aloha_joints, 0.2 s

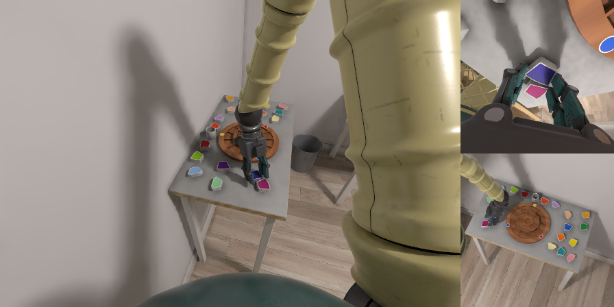R joints 141 4 -1 120 -10 -42 -3, 551 -260 35, -36 -6 -93, 16 -99 0, 48. Torso joints 536. Base. Camera 128 -25 608, 68 -22 -70, -30 -95 0
[2.463, 0.061, -0.013, 2.091, -0.167, -0.740, -0.057, 0.43, 0.536, 0.000, 0.000, 0.000]

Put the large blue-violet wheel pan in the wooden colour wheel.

[2.494, 0.062, -0.012, 2.093, -0.169, -0.769, -0.065, 0.36, 0.536, 0.000, 0.000, 0.000]
